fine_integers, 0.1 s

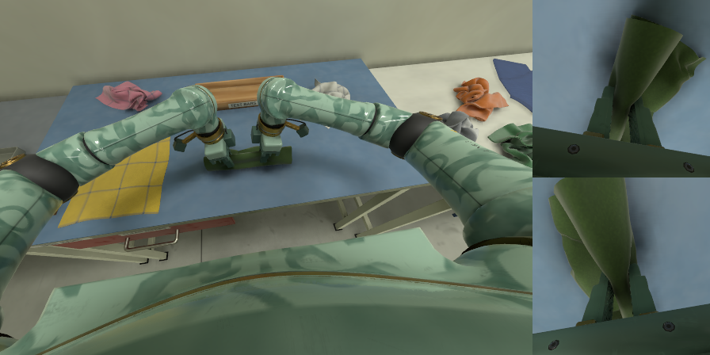R 449 -49 907, 1 17 -98, -100 0 -1, 18. L 448 56 905, 0 -17 -99, 100 0 0, 18. Base. Camera 127 -10 1366, 47 -7 -88, -15 -99 0
44860,-4869,90683,-21327,21217,1786,1832,44848,5562,90494,21365,21279,-1813,1837,0,0,0

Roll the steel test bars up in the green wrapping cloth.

43698,-4888,90531,-21333,21207,1835,1136,43687,5548,90343,21379,21273,-1859,1179,0,1,2
